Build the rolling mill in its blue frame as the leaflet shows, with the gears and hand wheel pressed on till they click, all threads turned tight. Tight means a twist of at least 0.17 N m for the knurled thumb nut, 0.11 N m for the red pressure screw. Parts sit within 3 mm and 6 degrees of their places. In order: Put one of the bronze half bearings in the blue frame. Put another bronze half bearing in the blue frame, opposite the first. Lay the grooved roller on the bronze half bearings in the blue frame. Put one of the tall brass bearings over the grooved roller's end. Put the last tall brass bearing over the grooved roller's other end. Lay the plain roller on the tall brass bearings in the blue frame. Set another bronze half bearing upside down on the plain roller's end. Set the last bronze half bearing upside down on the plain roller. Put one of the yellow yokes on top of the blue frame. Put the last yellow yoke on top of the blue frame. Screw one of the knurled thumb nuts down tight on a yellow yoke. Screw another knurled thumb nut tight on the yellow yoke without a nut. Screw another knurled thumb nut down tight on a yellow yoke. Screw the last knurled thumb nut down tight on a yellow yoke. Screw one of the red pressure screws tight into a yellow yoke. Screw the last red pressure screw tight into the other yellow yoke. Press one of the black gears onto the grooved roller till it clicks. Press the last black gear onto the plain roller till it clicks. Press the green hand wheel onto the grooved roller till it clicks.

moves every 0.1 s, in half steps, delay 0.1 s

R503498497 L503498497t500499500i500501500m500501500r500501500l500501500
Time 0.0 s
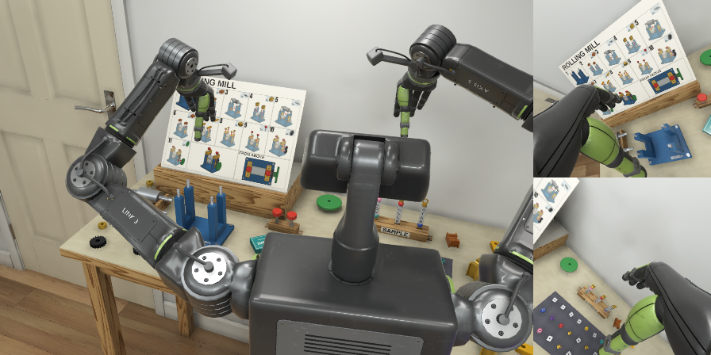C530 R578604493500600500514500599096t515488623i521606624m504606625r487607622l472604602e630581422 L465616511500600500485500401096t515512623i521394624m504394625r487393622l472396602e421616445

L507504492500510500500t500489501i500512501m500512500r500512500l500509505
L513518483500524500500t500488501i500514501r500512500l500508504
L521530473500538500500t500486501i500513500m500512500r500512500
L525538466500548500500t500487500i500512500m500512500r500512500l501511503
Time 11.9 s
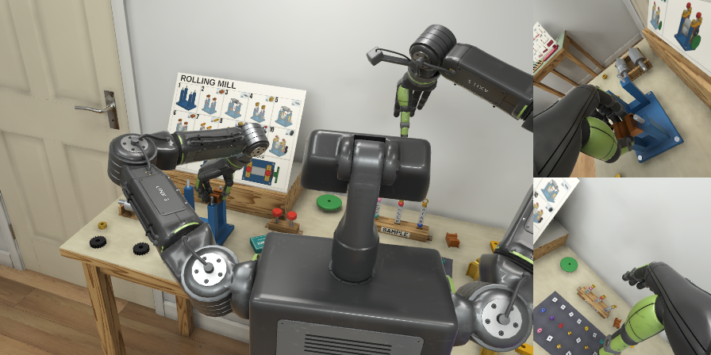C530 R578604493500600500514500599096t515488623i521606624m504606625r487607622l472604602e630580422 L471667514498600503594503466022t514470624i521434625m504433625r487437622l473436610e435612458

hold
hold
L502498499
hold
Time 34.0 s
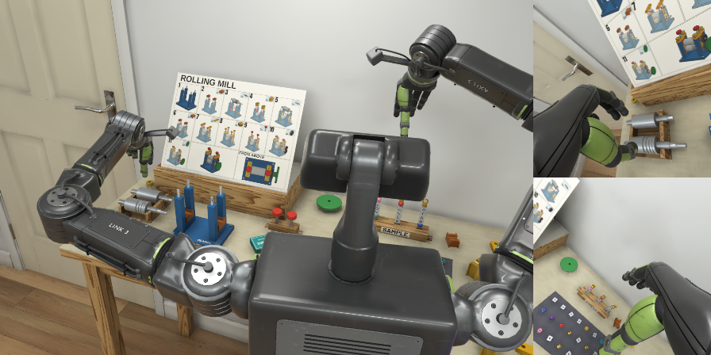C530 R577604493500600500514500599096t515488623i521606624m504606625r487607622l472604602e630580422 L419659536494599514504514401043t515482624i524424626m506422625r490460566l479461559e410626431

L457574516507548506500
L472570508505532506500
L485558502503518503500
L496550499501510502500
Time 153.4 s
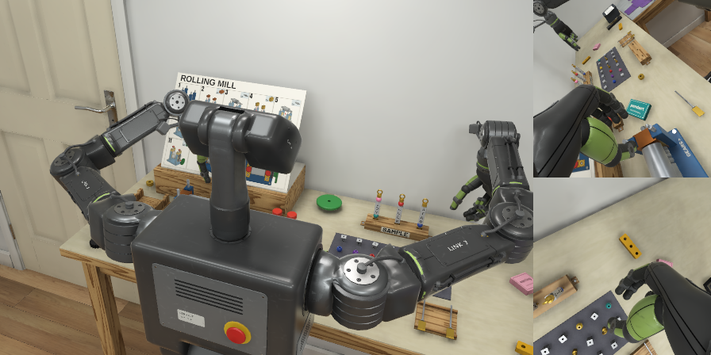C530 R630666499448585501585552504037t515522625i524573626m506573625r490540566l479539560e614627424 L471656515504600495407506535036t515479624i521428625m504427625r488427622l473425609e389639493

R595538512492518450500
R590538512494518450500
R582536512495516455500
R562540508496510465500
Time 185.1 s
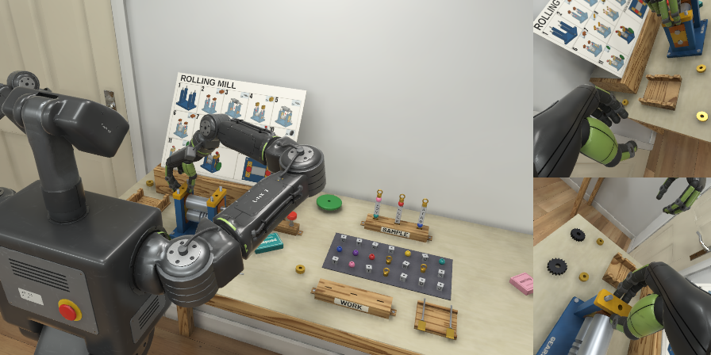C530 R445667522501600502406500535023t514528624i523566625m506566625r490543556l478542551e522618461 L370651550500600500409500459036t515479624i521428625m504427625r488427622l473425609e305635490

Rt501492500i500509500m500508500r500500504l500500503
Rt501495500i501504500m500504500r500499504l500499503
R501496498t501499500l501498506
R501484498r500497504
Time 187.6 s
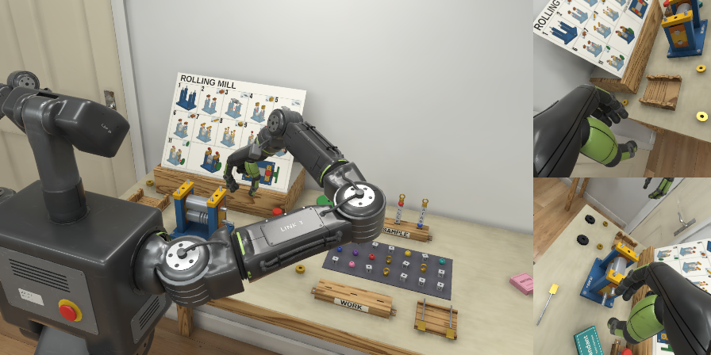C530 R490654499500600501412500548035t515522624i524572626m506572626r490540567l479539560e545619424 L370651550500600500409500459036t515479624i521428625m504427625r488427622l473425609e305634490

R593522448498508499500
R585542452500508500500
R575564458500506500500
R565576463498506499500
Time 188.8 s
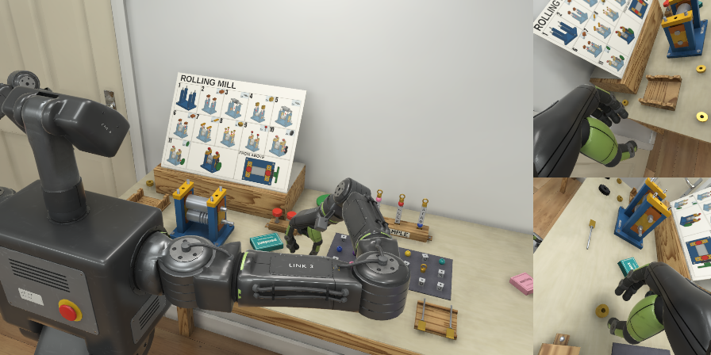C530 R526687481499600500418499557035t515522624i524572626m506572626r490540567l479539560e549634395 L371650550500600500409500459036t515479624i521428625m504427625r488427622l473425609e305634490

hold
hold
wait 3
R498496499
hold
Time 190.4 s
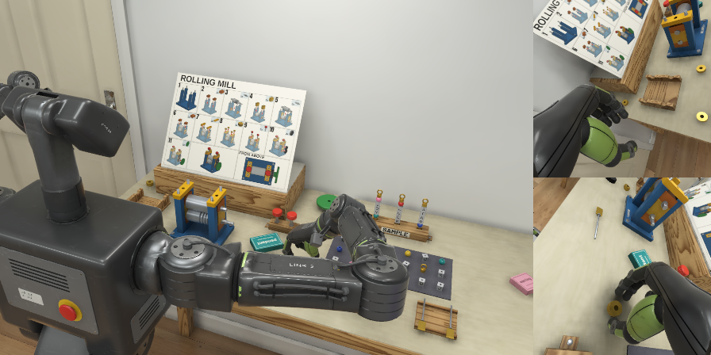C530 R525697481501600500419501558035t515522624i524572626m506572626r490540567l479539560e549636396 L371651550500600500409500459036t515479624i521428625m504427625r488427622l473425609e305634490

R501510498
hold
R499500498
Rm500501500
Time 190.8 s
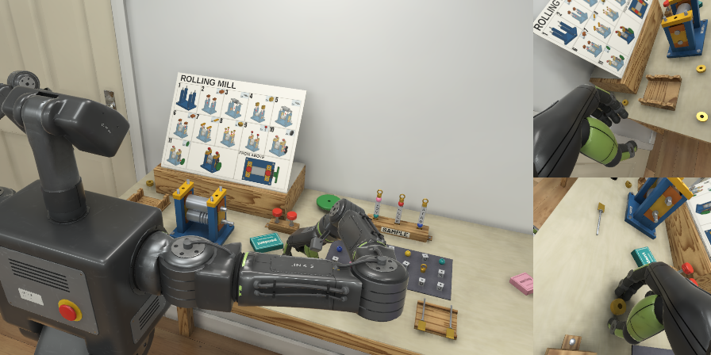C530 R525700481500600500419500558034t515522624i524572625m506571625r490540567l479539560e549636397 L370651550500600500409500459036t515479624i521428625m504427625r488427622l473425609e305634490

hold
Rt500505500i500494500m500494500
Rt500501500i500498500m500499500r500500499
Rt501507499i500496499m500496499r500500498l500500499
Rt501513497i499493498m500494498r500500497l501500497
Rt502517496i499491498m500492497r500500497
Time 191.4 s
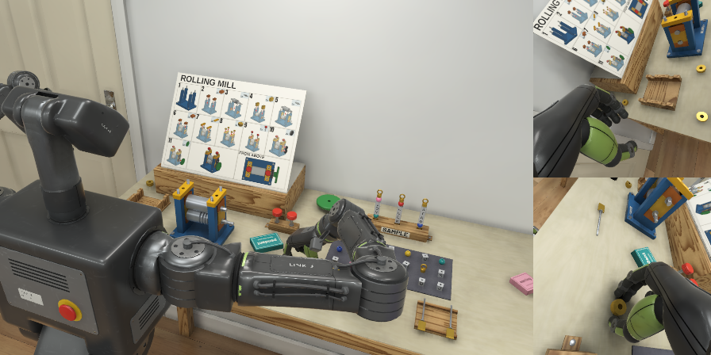C530 R525700481500600500419500558029t515525624i524569625m506569625r490540566l478539560e549636397 L370651550500600500409500459036t515479624i521428625m504427625r488427622l473425609e305634490

Rm500494498r500500497l501501497
Ri499494499m500494498r500500497
Rt500510497i499493498r500500497l500500498
Rt500511497m500493498r500500497l500500498
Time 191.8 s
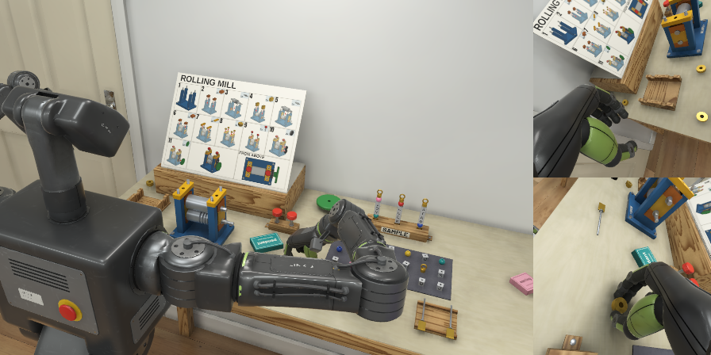C530 R525700481500600500419501558017t516533623i523565625m506565624r490540562l479540556e549637397 L370651550500600500409500459036t515479624i521428625m504427625r488427622l473425609e305634490

Rl500500498
Rt501512496r500501497l500501498
R500496500
R498482499t501513496l500501498
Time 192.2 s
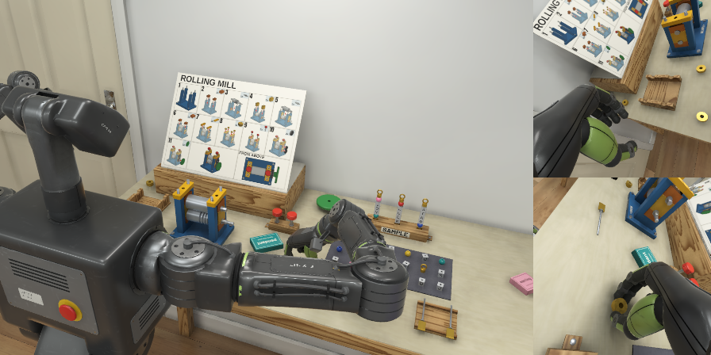C530 R525700481501600500419501558017t515532623i523564624m506564624r490540559l479540553e549637397 L371651550500600500409500459036t515479624i521428625m504427625r488427622l473425609e305634490

R498462499i500493499r500501499
R494442500
R489426503
R474412511r499501499l500501499e500478508 Le500502500
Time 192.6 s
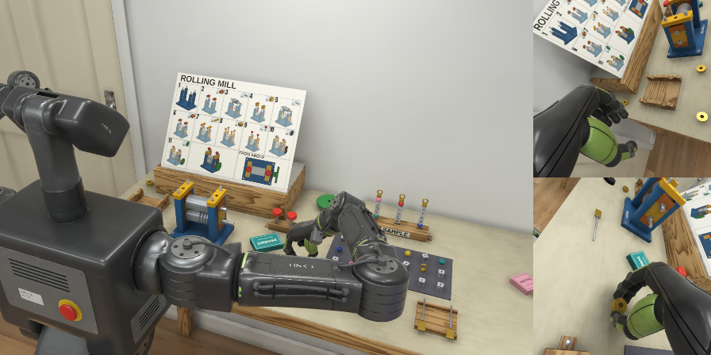C530 R524693481501600500418501558017t515532623i524564625m507564624r490541557l478541551e549635396 L371651550500600500409500459036t515479624i521428625m504427625r488427622l473425609e305634490

R461402518e501474519
R454398520e501472525
R453400519
R448400522
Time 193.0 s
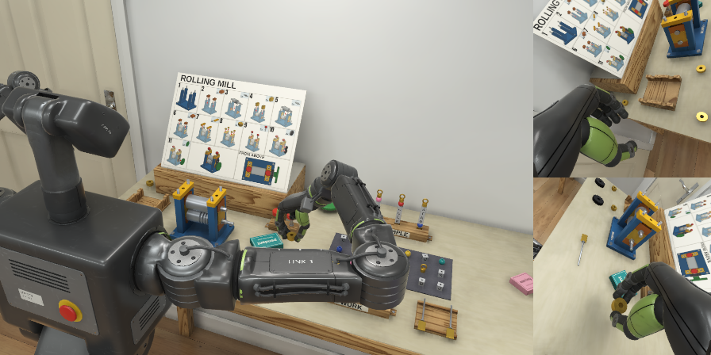C530 R517674484501600500418501558017t515532623i524563625m507564624r490542556l478542551e549631399 L371651550500600500409500459036t515479624i521428625m504427625r488427622l473425609e305635490

R443408525501500502500
R428426531
R413448539e489460566
R401472544e485462573
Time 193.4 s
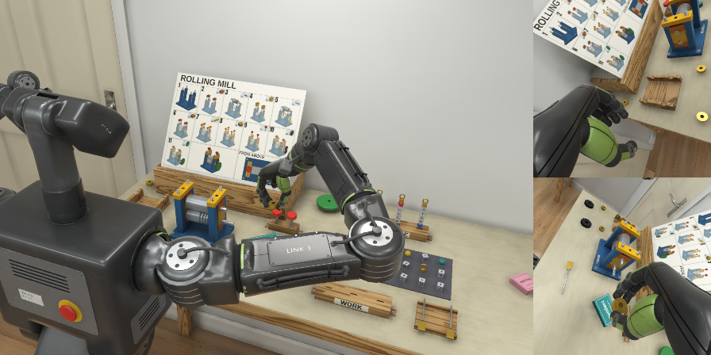C530 R505655490500600500418500558017t515532623i524563625m507564624r490542556l478542551e549624409 L371650550500600500409500459036t515479624i521428625m504427625r488427622l473425609e305635490

R399488545e480466575
R397498544
R398498542
R398498542
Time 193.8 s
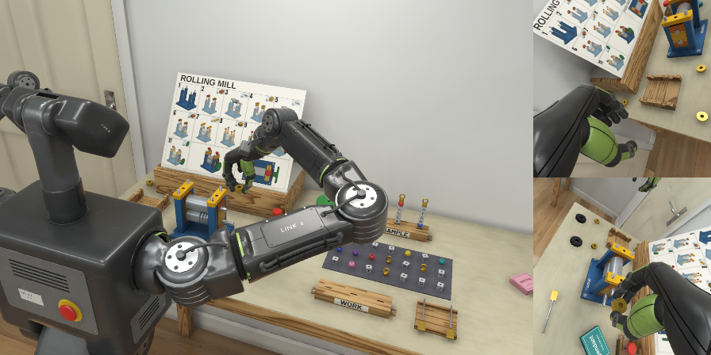C530 R483651499501600499418501558017t515532623i524563625m507564624r490542556l478542551e544616426 L370651550500600500409500459036t515479624i521428625m504427625r488427622l473425609e305635490

R397496544e454472582
R397498544502498501500e444466581
R401498544
R411498538
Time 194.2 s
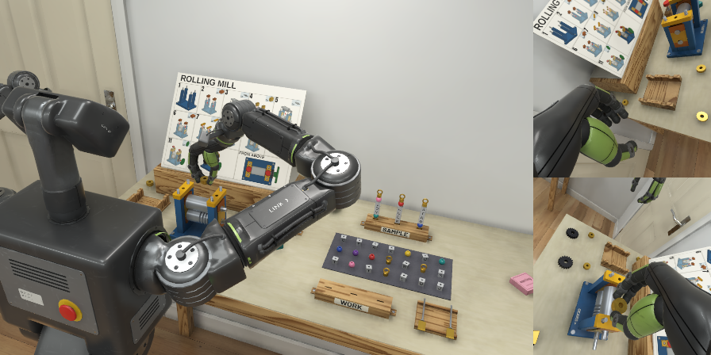C530 R461651509501600499418501557017t515532623i524563625m507564624r490542556l478542551e534610443 L370651550500600500409500459036t515479624i521428625m504427625r488427622l473425609e305635490

R426502532
R453516519t502513496i498493498r500501500
R475530507
R494534500e495508509
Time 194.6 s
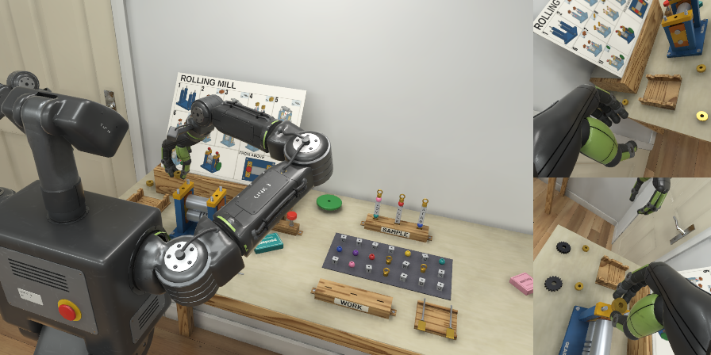C530 R444653516501600499418501557017t516532623i524563625m507564624r490542556l478542551e523608456 L370651551500600500409500459036t515479624i521428625m504427625r488427622l473425609e305635490

R501530498
R501516498
hold
hold
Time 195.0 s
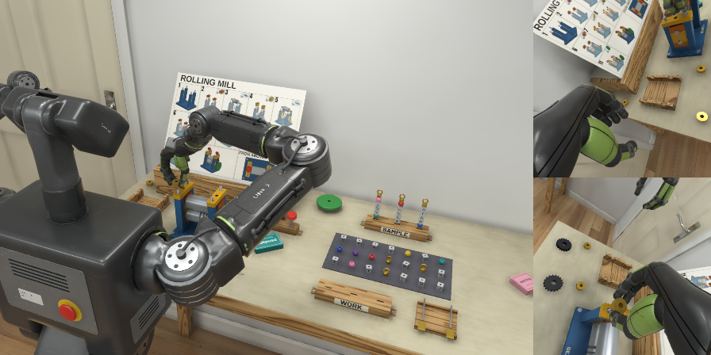C530 R443659517500600500418500557017t516532623i523564625m507564624r490543556l478542551e523610457 L370651550500600500409500459036t515479624i521428625m504427625r488427622l473425609e305635490

hold
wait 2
R503498497
R506498495
hold
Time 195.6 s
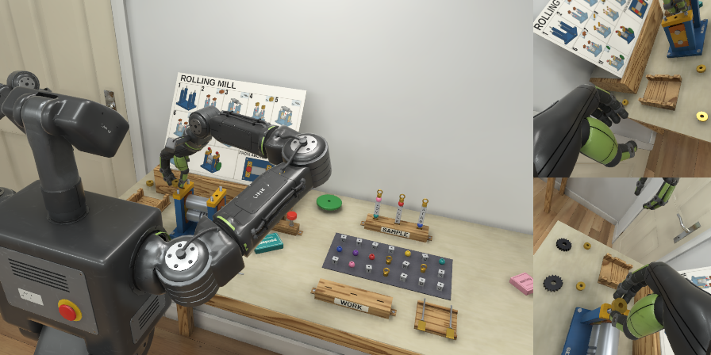C530 R443659517500600500418500557017t516532623i523564625m507564624r490543556l478542551e523610457 L370651550500600500409500459036t515479624i521428625m504427625r488427622l473425609e305635490

hold
hold
R502500499499500502500
R505504497500500508500
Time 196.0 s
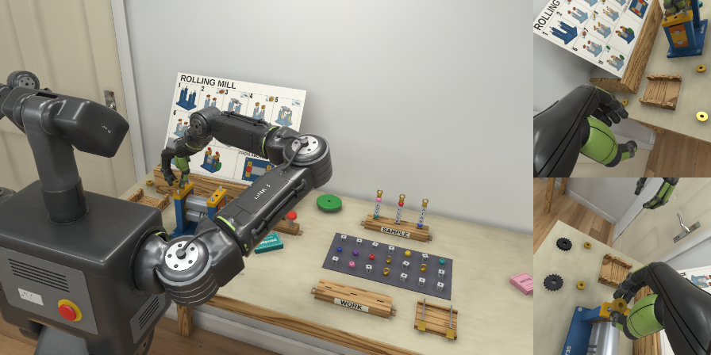C530 R444659516500600500418500557017t516532623i523564625m507564624r490543556l478542551e523610457 L370651550500600500409500459036t515479624i521428625m504427625r488427622l473425609e305635490

R506506495502500509500
R504506495
R501504496
R501504498
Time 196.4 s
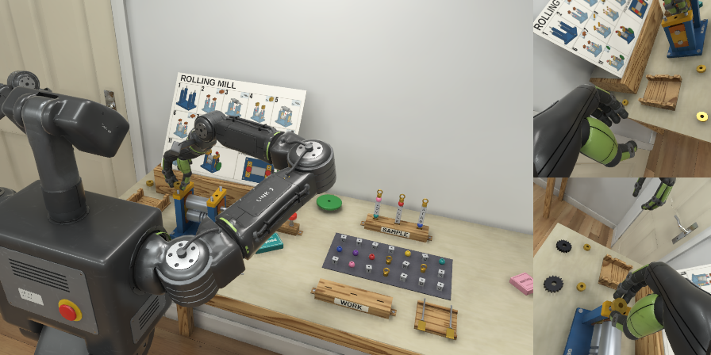C530 R444661516496600500418497557017t516532623i523564625m507564624r490543556l478542551e525613456 L370651550500600500409500459036t515479624i521428625m504427625r488427622l473425609e305635490

R501506498
R501506498
R501504496
R503504497t500510497i499494498m500496499
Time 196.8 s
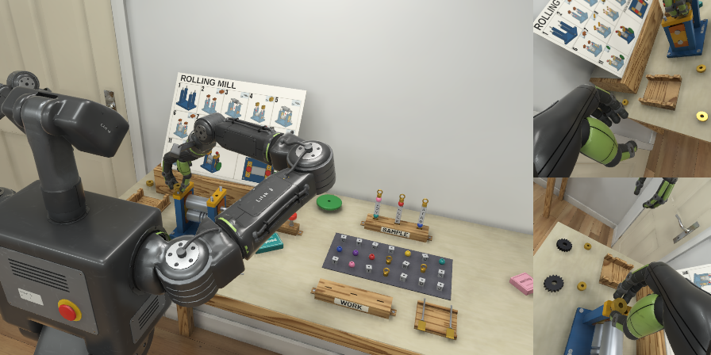C530 R444663516496600500418497557017t516532623i523564625m507564624r490543556l478542551e525613456 L370651550500600500409500459036t515479624i521428625m504427625r488427622l473425609e305635490

R502504499t500507498i499495498m500497499
R501506498
hold
Rt500509498m499496499
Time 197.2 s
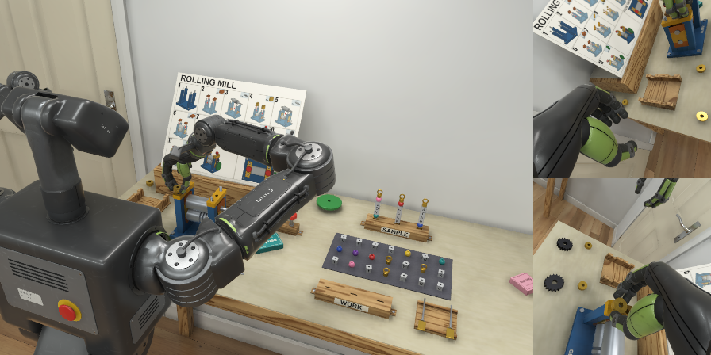C530 R444664516496600500418497557017t516532623i523564625m507564625r490543556l478542551e526614456 L370651550500600500409500459036t515479624i521428625m504427625r488427622l473425609e305635490

Rt500511497i499493498m499495499
Rt500513496i499492498m500494498
hold
Rt500506498i499496499m500497499
Rt500499500i500501500m499500500
Rt500498500i500503500m499502500
Ri500502500m500502500
R503500497
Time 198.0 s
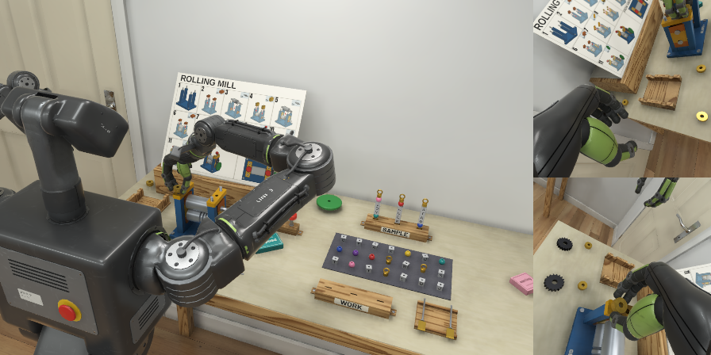C530 R444664516496600500418497557020t516530623i524566625m505565625r490543556l478542551e525614456 L370651550500600500409500459036t515479624i521428625m504427625r488427622l473425609e305635490

hold
R501496484498500499500
R499490460497502495500
R514490473500502494500e505480485
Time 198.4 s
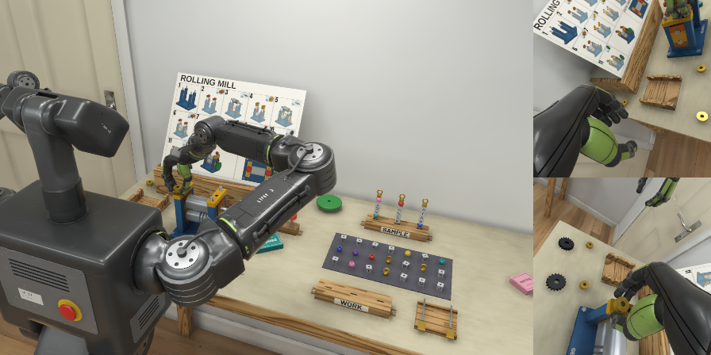C530 R444664515497600499418498557023t516530623i524567625m506570626r490543556l478542551e526614456 L370651551500600500409500459036t515479624i521428625m504427625r488427622l473425609e305635490

R540494518499500496500i500499500m500493498e506504495
R534498554m500488497e487516521
R496500563i498494499m499485496e462506543
R456502529i497489498m500496499
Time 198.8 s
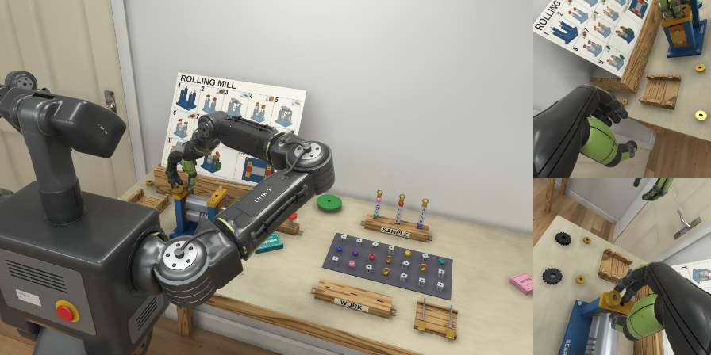C530 R447663520499600499418500557023t516530623i525571626m506566625r490543556l478542551e526613456 L370650550500600500409500458036t515479624i521428625m504427625r488427622l473425609e305635490

R433498472t500498500i499497499m500502500r500499502l501498502
R461494436t500497501i500501500m501504501r500497503l500499503
R508496425
R546496459t515509501r500499502l500500502e542504458
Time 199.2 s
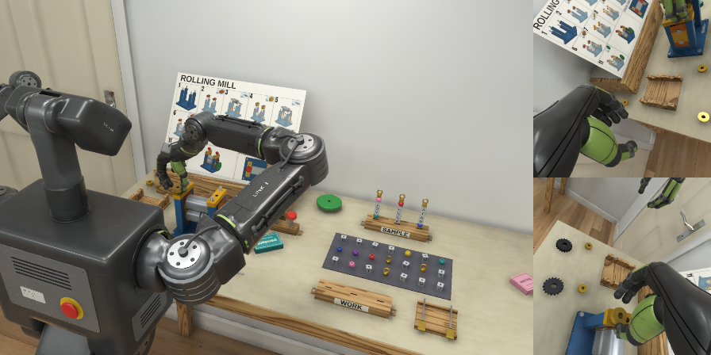C530 R440663515500600499418501558030t509522624i523565625m506567625r490541559l478541553e521610459 L371651551500600500409500459036t515479624i521428625m504427625r488427622l473425609e305635490

R568498524t504503500i500501501r500500502e525516480
R544502563t500501500l500500502e493520517
R498504570t498499500m498488497r500500502
R457502531i498492498r500500502
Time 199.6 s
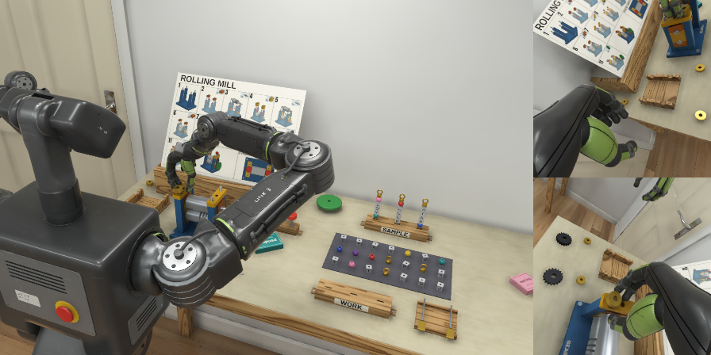C530 R447663519499600499418500557028t516527624i524571626m507569625r490540561l478541555e525613456 L370650550501600500409500458036t515479624i521428625m504427625r488427622l473425609e305635490

R434496470i500498499m500499500r500500502l501500501
R462494432t500499500i500501500m500501501r500500502l501500502e502472486
R510494424r500500502e533484460
R549496462t514510500i500501500r500500502l500499501e542504458
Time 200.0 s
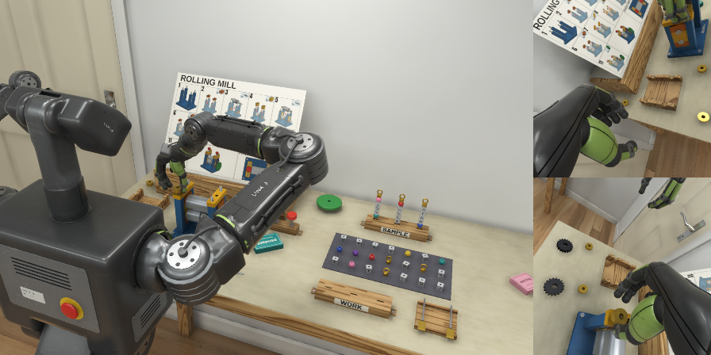C530 R440663514500600499418500557031t510521625i524567625m506567625r490540563l478541557e521610459 L371651551500600500409500459036t515479624i521428625m504427625r488427622l473425609e305635490

R570500525t503503500r500500502l500499501
R546504564
R498504570t498499500m498488497
R455502530i498491499l501499501
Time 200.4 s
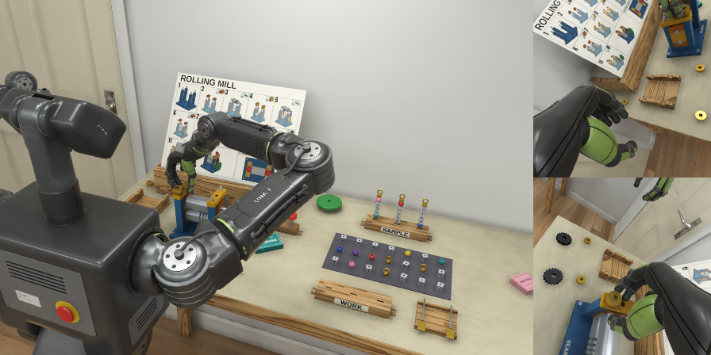C530 R447663519499600499418500557029t516526624i525572626m506569626r490540565l478540558e525613456 L370651550500600500409500458036t515479624i521428625m504427625r488427622l473425609e305635490

R434498470i500498500m500499500e470470516
R460494432m501501500
R510494424t509504500
R550496465t512510500
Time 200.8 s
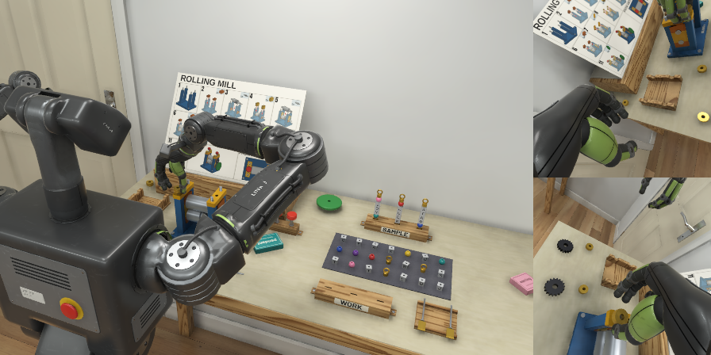C530 R439663514500600499418500557032t510521625i524567625m506567625r490540566l479539559e521609459 L371651551500600500409500459036t515479624i521428625m504427625r488427622l473425609e305635490

R571500528t503503500
R545504566m499496499l500500501
R496506570t499499500m497488498e463506541
R455502530i497492499m499495499e455486539
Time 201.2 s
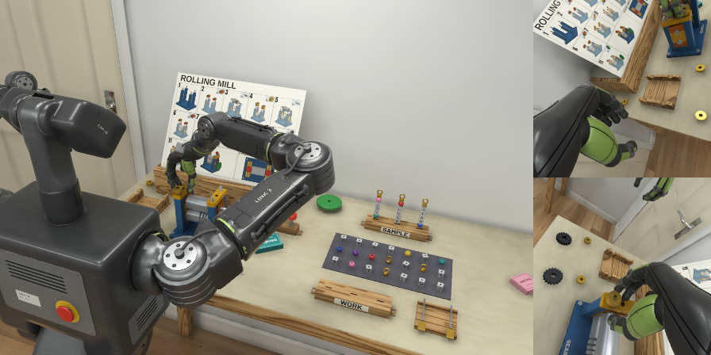C530 R447663520499600499418500557029t516526624i525571626m507569625r490540566l479539559e526613456 L370651550500600500409500458036t515479624i521428625m504427625r488427622l473425609e305635490

R434496470m500499500e470472516
R462494432t499500500i500499500m500501500e502472486
R510494424t509504500i500501500e535488460
R551494463t512511500m500501500e544508459
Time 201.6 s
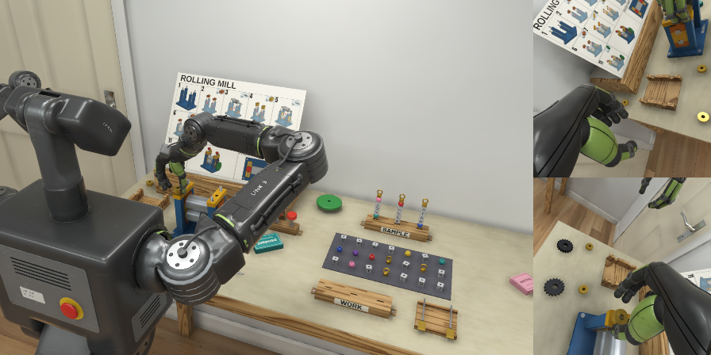C530 R439663514500600499418500557031t511521625i524567625m506567625r490540566l479539560e521609459 L371651551500600500409500459036t515479624i521428625m504427625r488427622l473425609e305635490

R569500527t503503500e525526485
R545504566t500501500
R498506568t498499500m499488498
R456502529i499492499m500496499
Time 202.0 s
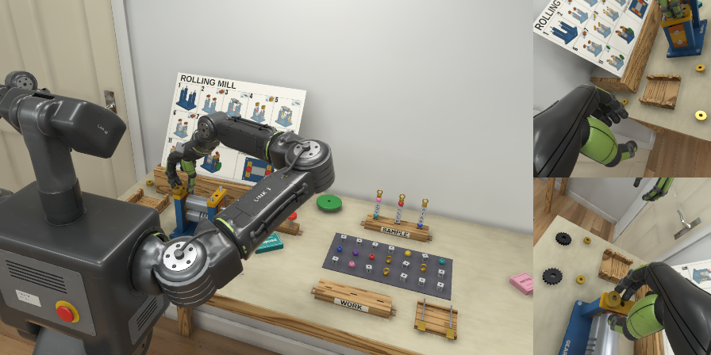C530 R447663520499600499418500557029t516527624i524571626m506569625r490540566l479539560e525612456 L370651550500600500409500458036t515479624i521428625m504427625r488427622l473425609e305635490

R434496470i500498500m500499500
R461494434m500501500e500468485
R510496424t509504500
R549496462t513510500
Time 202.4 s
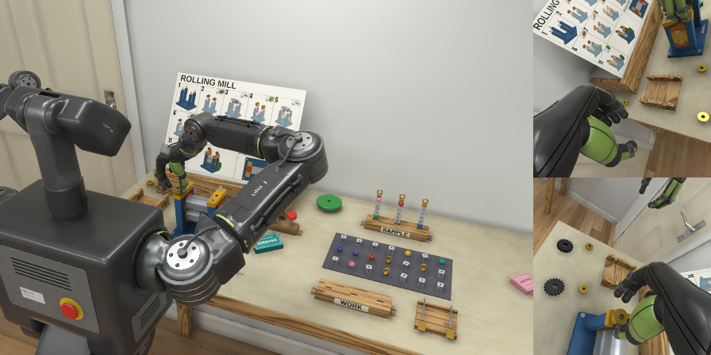C530 R440663514500600499418500557032t510521625i524568626m506568625r490540566l479539560e521609459 L371651551500600500409500459036t515479624i521428625m504427625r488427622l473425609e305635490

R570500525t503503500
R545502566m499496499
R498506570t498499500m498488497e463506541
R457504531i498492499
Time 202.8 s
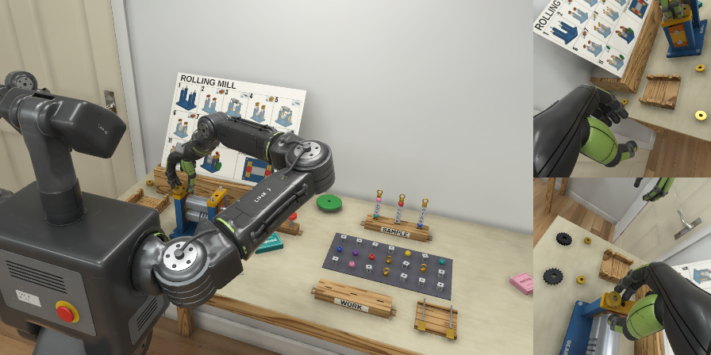C530 R447663519499600499418500557029t516526625i525571626m506569626r490540566l479539560e525613456 L370651550500600500409500458036t515479624i521428625m504427625r488427622l473425609e305635490

R434496470m500499500
R462492447i500500499
R508494465t509504500i500501500m500501501
R531496493t513511500i500501500
